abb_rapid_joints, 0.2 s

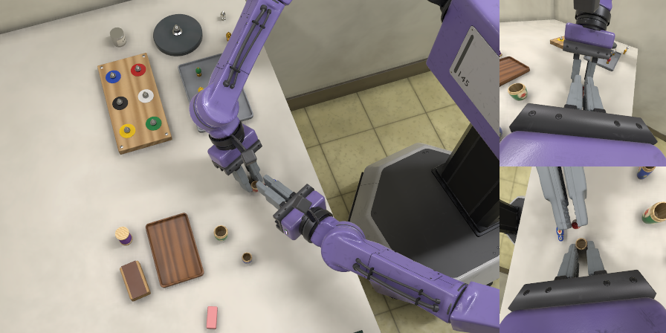R joints 112 26 44 75 -8 -70 109, 570 -119 19, -14 43 -89, 95 30 0, 20. L joints 88 33 69 95 41 -13 49, 556 -75 67, 30 -92 -24, -95 -31 0, 9. Torso joints 628. Camera 774 353 1155, -17 -40 -90, -90 44 -2
T_ROB_R: MoveAbsJ [111.7,25.8,43.6,74.6,-8.4,-69.5,109.3], vmax, fine, tool0;
T_ROB_R: g_MoveTo 20.0;
T_ROB_L: MoveAbsJ [88.4,32.7,68.6,95.0,41.5,-13.5,49.0], vmax, fine, tool0;
T_ROB_L: g_MoveTo 9.4;
Set_torso [627.9];

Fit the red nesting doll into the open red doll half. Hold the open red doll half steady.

T_ROB_R: MoveAbsJ [111.6,25.8,43.6,74.6,-8.4,-69.6,109.3], vmax, fine, tool0;
T_ROB_R: g_MoveTo 15.8;
T_ROB_L: MoveAbsJ [87.7,30.0,69.4,92.6,41.7,-12.8,48.9], vmax, fine, tool0;
T_ROB_L: g_MoveTo 7.0;
